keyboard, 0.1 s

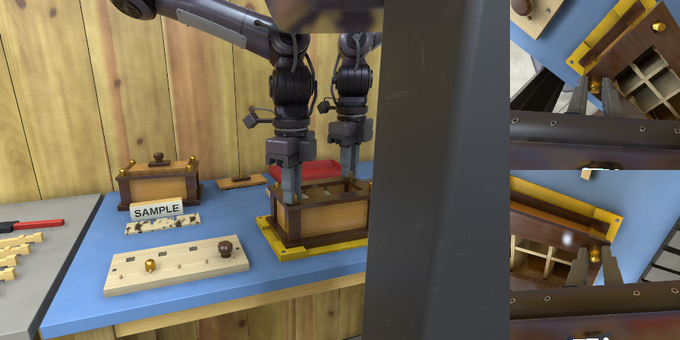R 214 232 725, 0 100 0, 77 0 63, 17. L 64 233 587, 0 100 0, 58 0 81, 17. Base. Camera 351, -1 29 96, 100 4 0

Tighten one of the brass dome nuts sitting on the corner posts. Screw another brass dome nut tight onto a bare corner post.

R> a1 e13 x7 L> e13 x7
